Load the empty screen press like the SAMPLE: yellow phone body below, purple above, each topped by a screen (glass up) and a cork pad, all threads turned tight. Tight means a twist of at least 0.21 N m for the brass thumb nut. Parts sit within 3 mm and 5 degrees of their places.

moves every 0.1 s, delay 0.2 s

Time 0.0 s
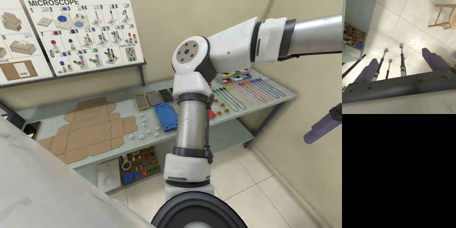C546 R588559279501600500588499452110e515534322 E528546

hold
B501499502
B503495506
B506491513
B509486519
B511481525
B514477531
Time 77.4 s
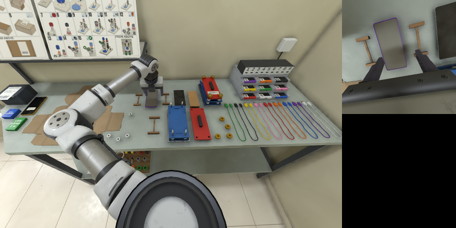C550 R473627395499596528600500502079e428579301 E500550

R498502503
hold
hold
R499509500501500500500
R498518499
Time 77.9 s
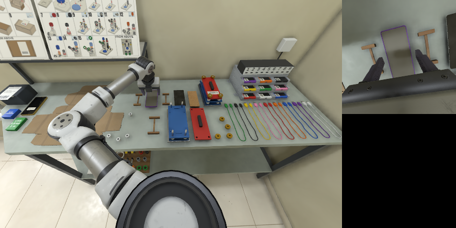C550 R471629398499595531600500502079e428580301 E500550

R498520499
R500516500
R500508500
hold
R500500500
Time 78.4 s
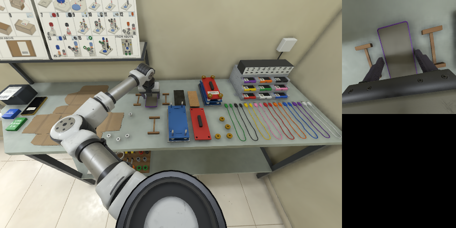C550 R470637398499595531600500502079e428584300 E500550

R501500500500500500486
hold
hold
hold
hold
hold
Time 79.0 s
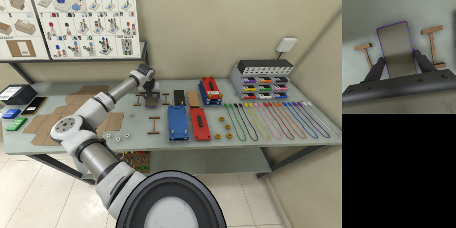C550 R470637398499595532600500502072e428584300 E500550

hold
R500500500500500500490
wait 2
R501490497
R505479493
R513474481
R521475469
R525478463e491492487
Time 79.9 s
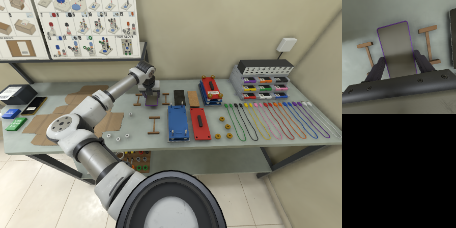C550 R473630394499595532600500502072e426580299 E500550

R527479460
R527480459
R528480460
R528481460
R528481460500499499500
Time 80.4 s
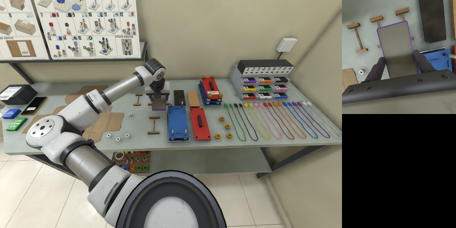C550 R487619373499595532600500502072e422575293 E500550

R528484458
R528491459e502495502
R524509466
R518526474
R510529485
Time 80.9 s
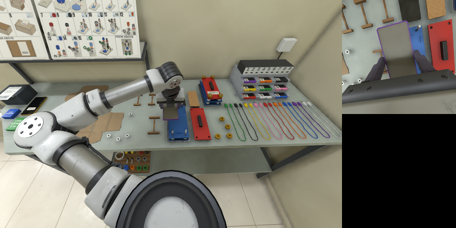C550 R502614352499595532600500503072e422571293 E500550

R504523494
R501513499
hold
hold
hold
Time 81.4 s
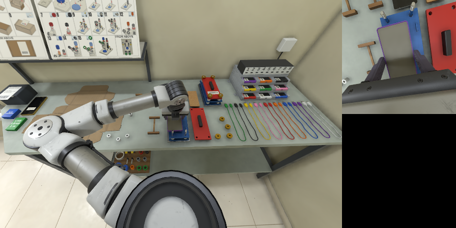C550 R504624348500595532600499503072e422575293 E500550

R507501502
R514504503500501501500
R512507503
R506508502
R502507501
R501506500
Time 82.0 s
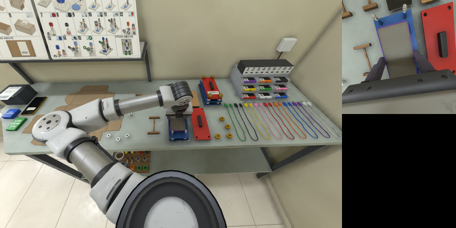C550 R509627349499595532600500502072e425576297 E500550

R501504500
hold
R500500500
hold
R500500500500500500510
R500500500500500500507
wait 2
